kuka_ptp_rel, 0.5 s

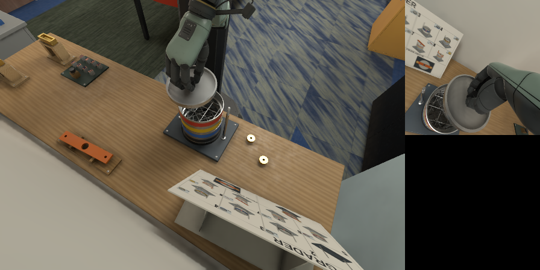R joints 18 5 134 -21 -109 23, 469 -182 265, -3 3 -100, 59 -80 -4, 12, tips 20 42 148, 28 72 149, 5 74 149, -16 69 146. Torso joints 756. Base. Camera 868 -249 656, -48 12 -87, 23 97 0

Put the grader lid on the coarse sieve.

PTP_REL {A1 -4.24, A2 -3.49, A3 -4.27, A4 -1.14, A5 5.30, A6 6.06}
GRIP(0.0)
